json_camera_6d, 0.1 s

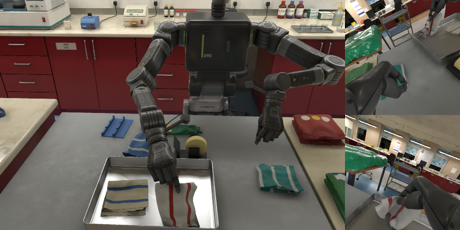R 13 203 817, 34 94 3, -3 4 -100, 0, tips 15 39 126, 17 53 126, 6 45 63, -10 43 56, -22 42 51. L 312 94 1064, -26 83 50, 3 -51 86, 0, tips 13 -39 123, 19 -49 125, 6 -43 69, -10 -41 61, -22 -40 55. Base. Camera 1520, 0 -86 -51
{"right": {"position": [0.013, 0.203, 0.817], "rotation": [0.942, -0.334, -0.040, -0.028, 0.042, -0.999], "gripper": 0.000, "thumb": [0.015, 0.039, 0.126], "index": [0.017, 0.053, 0.126], "middle": [0.006, 0.045, 0.063], "ring": [-0.010, 0.043, 0.056], "little": [-0.022, 0.042, 0.051]}, "left": {"position": [0.312, 0.094, 1.064], "rotation": [-0.966, -0.232, -0.109, 0.025, -0.508, 0.861], "gripper": 0.000, "thumb": [0.013, -0.039, 0.123], "index": [0.019, -0.049, 0.125], "middle": [0.006, -0.043, 0.069], "ring": [-0.010, -0.041, 0.061], "little": [-0.022, -0.040, 0.055]}, "base": [0.000, 0.000, 0.000]}

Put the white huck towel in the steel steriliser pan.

{"right": {"position": [0.008, 0.200, 0.829], "rotation": [0.941, -0.335, -0.039, -0.026, 0.043, -0.999], "gripper": 0.000, "thumb": [0.017, 0.063, 0.117], "index": [0.020, 0.031, 0.116], "middle": [0.006, 0.045, 0.063], "ring": [-0.010, 0.044, 0.055], "little": [-0.021, 0.041, 0.052]}, "left": {"position": [0.312, 0.094, 1.064], "rotation": [-0.967, -0.231, -0.109, 0.025, -0.508, 0.861], "gripper": 0.000, "thumb": [0.014, -0.042, 0.122], "index": [0.019, -0.052, 0.125], "middle": [0.006, -0.043, 0.068], "ring": [-0.010, -0.042, 0.061], "little": [-0.021, -0.040, 0.055]}, "base": [0.000, 0.000, 0.000]}
